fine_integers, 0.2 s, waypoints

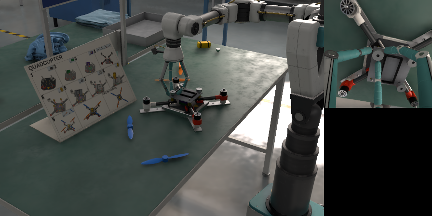R 482 240 86, 0 0 -100, -10 -100 0, 31, tips 0 -22 200, 19 11 199, -19 11 199. Base. Camera -512 1300 817, 62 -62 -49, -71 -71 0
48219,23956,8595,-31353,1546,19,3121,0,-2218,19980,1894,1102,19907,-1894,1105,19946,0,0,0

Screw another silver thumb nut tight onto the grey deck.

48153,24008,8611,-31340,1682,36,2739,0,-1817,19980,1694,1002,20007,-1694,1005,19946,-1,4,0
